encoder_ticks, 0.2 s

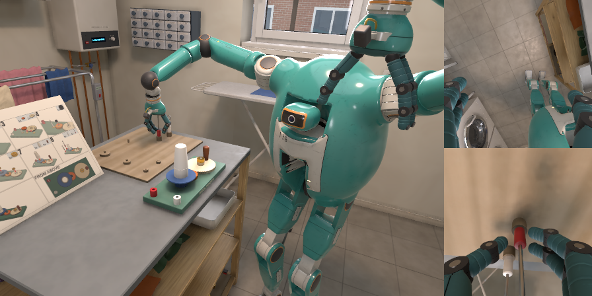R joints 65 102 -79 95 96 -77 64, 322 -579 62, -20 -14 -97, 58 -82 0, 26, tips 0 -22 145, 12 21 147, -12 21 147. L joints 116 79 -66 96 118 -115 141, 395 279 405, 0 0 -100, 0 -100 0, 126, tips 0 75 145, 12 -74 147, -12 -74 147. Torso joints 481. Base. Camera 899 482 540, -61 -67 -42, -76 65 5
2783,3204,1150,3131,3140,1168,2772,26,0,-22,145,12,21,147,-12,21,147,3364,2944,1296,3135,3395,740,3648,126,0,75,145,12,-74,147,-12,-74,147,481,0,0,2048

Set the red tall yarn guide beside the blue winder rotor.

2783,3205,1150,3132,3140,1168,2772,16,0,-17,145,12,15,147,-12,16,147,3364,2944,1296,3135,3395,740,3648,126,0,75,145,12,-74,147,-12,-74,147,481,0,0,2048
